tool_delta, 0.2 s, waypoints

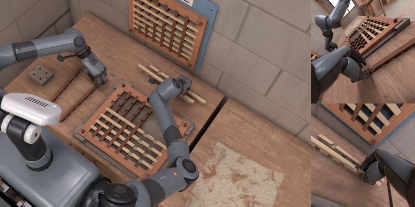R 192 1358 822, 4 100 5, 61 -6 79, 8, tips 16 35 122, 25 59 124, 6 59 123, -13 41 64. L -167 1348 853, 5 100 -3, -80 6 60, 18, tips 17 -29 123, 25 -64 125, 6 -64 124, -13 -41 66. Base. Camera 2264, 6 87 49, 100 -7 0

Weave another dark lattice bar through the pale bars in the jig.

R494495460501500500492t505535482i499482492m500483491r500500498 L501499499500500500499t499500500i500500500m500501500r500500500 B500500500
